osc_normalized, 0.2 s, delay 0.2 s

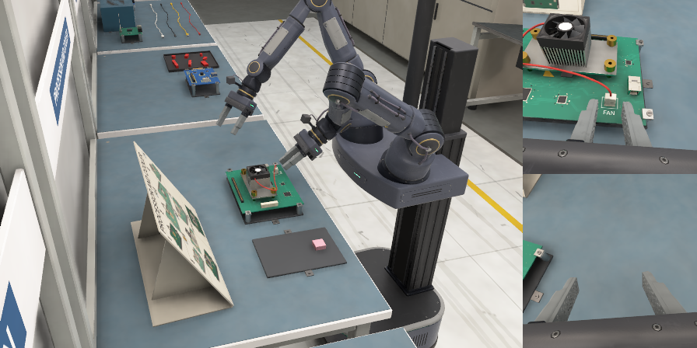R 544 -237 116, 60 22 -77, 34 -94 0, 78. L 413 -9 69, 79 -5 -61, -6 -100 -1, 29. Base. Camera 957 1341 908, -28 -81 -52, -95 32 0

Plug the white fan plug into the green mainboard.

[-0.001, -0.002, 0.000, 0.000, 0.000, 0.000, -0.41, -0.103, 0.004, 0.213, 0.000, 0.000, 0.000, -0.08, 0.000, 0.000, 0.000]
